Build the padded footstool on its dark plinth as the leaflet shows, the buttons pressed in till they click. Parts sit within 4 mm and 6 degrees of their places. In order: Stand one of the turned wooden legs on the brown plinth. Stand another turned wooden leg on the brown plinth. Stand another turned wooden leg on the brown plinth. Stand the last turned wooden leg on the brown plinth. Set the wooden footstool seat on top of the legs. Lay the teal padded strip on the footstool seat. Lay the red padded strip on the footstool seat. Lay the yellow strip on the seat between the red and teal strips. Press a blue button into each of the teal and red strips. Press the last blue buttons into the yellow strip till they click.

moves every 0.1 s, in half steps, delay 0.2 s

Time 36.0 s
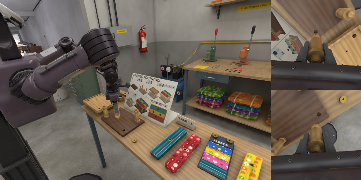C524 R460606419500600501520501402030e472508353 L452605475500600500400500506031e382511488

hold
hold
hold
hold
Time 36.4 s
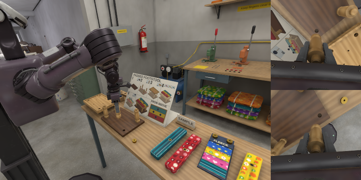C524 R461607421499600500520500402030e472508353 L453606477499600499400499506031e382511489

hold
hold
hold
R501522494 L494524498
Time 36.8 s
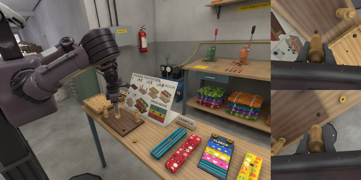C524 R460607420500600500520500402030e472508353 L453606476500600500400500506031e382511489

R506546487501500498500e512532503 L493550495
R508558486e516548503 L493562495
R508552491 L495556496503500499500
R503532493 L496534498
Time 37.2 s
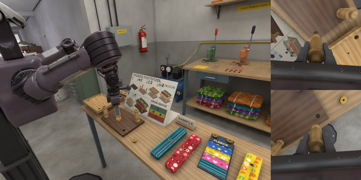C524 R461613419500600500520500402030e474514352 L452613475500600500400500506031e384516489

hold
hold
hold
hold
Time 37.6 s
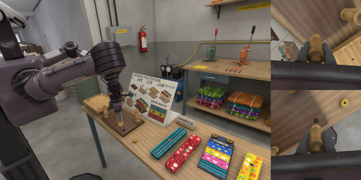C524 R463620417500600500520500402030e475517352 L452620475500600501400500506031e385518489

hold
R499498502
R498498504 L497500501
hold
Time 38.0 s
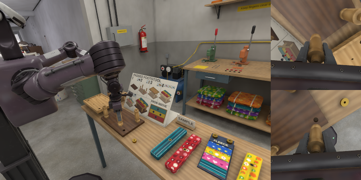C524 R462619417500600500520500402030e475517352 L452619475500600501400500506031e385518489

hold
hold
R507512499e504520506 L498512510
R516526498499500497500e508530501 L497524518
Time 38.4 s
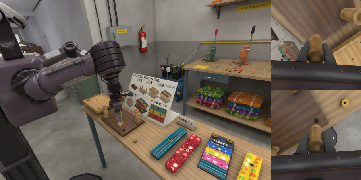C524 R463619418500600500520500402030e475517353 L452620475500600501400500506031e385518489

R515530500e507524503 L497526516498500499500
R506522501 L499522508
R500518500 L497520503
R497518501 L496518500
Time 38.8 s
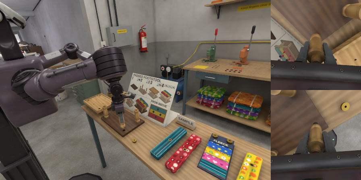C524 R466624418501600500520500402030e476521353 L453624478500600500400500506031e385521490

R496518500 L496516500
R496518498e504522506 L496518498
R498518499e504524500 L498518499
R498518499e504522502 L498516499
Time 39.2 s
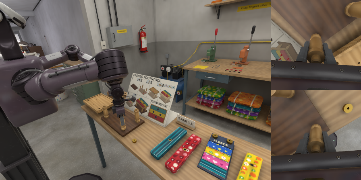C524 R466629418501600500520500402030e476523354 L452629478500600500400500506031e386524490

L496510498
hold
R496500498
hold
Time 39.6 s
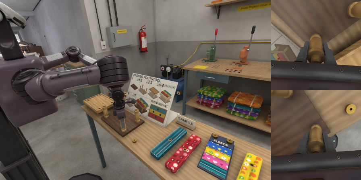C524 R466632418501600500520500402030e477527354 L453632478500600500400500506031e387526490

hold
hold
hold
L496496498
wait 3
